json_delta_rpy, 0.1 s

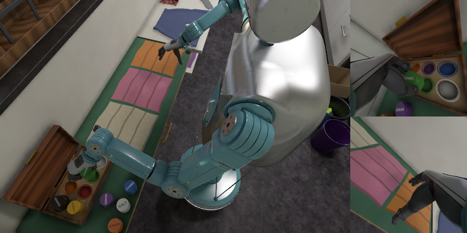R 400 -321 903, 0 0 -100, 100 0 0, 96, tips 15 -12 123, 21 106 124, 4 106 125. L 531 360 890, 0 0 -100, -71 -71 0, 41, tips 15 -18 124, 21 -74 125, 4 -73 125. Base. Camera 162 506 1696, 12 -52 -85, -96 -29 4

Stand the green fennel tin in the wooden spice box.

{"left": {"position": {"x": 0.6, "y": -0.6, "z": -9.3}, "grip": 0.27}}
